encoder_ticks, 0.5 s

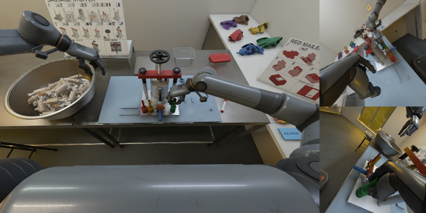R joints 40 63 -56 120 85 -50 -29, 472 -87 119, 1 3 -100, 12 99 3, 13, tips 17 33 123, 25 63 124, 6 61 125, -14 43 56. L joints 103 86 -125 87 -23 58 88, 546 296 275, 0 0 -100, -20 98 0, 25, tips 17 -18 124, 26 -75 125, 6 -44 75, -13 -40 66. Torso joints 775. Base. Head 0 58. Camera 119 0 654, 52 0 -85, -1 -100 0
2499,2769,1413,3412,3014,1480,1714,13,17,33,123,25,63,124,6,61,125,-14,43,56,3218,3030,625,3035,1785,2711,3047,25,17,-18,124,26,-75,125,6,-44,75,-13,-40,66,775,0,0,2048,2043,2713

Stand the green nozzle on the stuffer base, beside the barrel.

2492,2764,1407,3404,3006,1487,1708,12,17,32,123,25,64,124,6,62,125,-13,42,57,3218,3031,625,3035,1784,2711,3048,25,17,-18,124,26,-75,125,6,-44,75,-13,-41,67,775,0,0,2048,2043,2713
